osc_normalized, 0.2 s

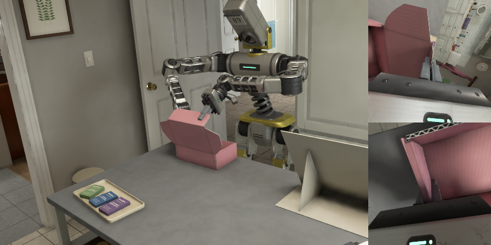R 470 -128 877, 0 0 -100, -2 100 0, 9. L 547 53 1092, 84 2 -54, 53 1 84, 2. Base. Camera 1630 1032 1561, -67 -67 -31, -68 72 -9

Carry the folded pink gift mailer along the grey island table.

[0.000, 0.000, 0.000, 0.000, 0.000, 0.000, 1.00, -0.002, 0.001, 0.000, -0.006, -0.003, -0.002, 0.49, 0.000, 0.000, 0.000]
